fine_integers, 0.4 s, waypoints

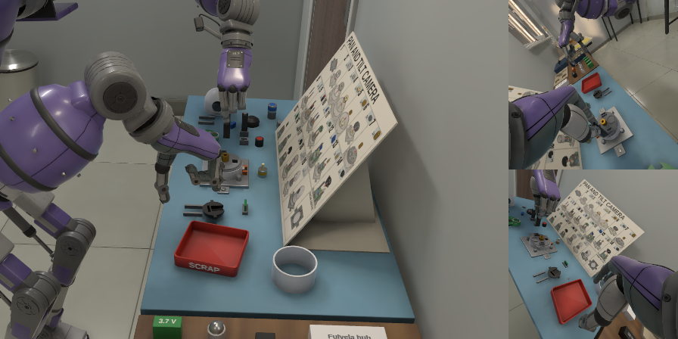R 536 -246 154, 0 0 -100, 82 57 -1, 46, tips 15 5 124, 15 88 125, 7 44 74, -10 40 66. L 524 71 119, 0 0 -100, -19 98 0, 0, tips 15 -39 124, 16 -55 125, 6 -45 64, -10 -42 58. Base. Camera 721 -887 633, -11 83 -55, 98 17 6
53634,-24613,15392,-14567,-27831,89,4609,1457,493,12431,1508,8839,12541,651,4365,7415,-995,4041,6570,52405,7114,11920,3000,-31267,-22,0,1495,-3930,12411,1618,-5502,12530,644,-4503,6424,-993,-4213,5753,0,0,0

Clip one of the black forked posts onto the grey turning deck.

53623,-24603,15282,-14561,-27818,93,4611,1454,503,12433,1514,8883,12537,653,4361,7362,-993,4041,6579,51975,5466,10223,3006,-31326,-61,0,1587,-4612,12207,1713,-4853,12317,642,-4497,6402,-989,-4134,5825,-2,2,0
